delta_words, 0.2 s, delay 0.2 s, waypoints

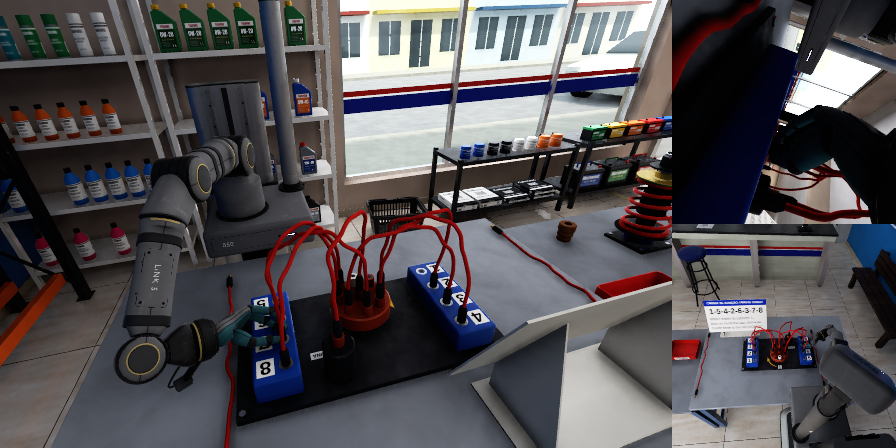R -129 456 418, 89 46 1, 9 -19 98, 8, tips 8 29 103, 19 48 104, 2 52 106. Base. Camera 531, -2 48 88, 100 5 0

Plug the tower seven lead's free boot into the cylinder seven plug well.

R down 5 away 2 tipnear 2 tipleft 1 close 8t508525489i498487493m501488495 B501500500
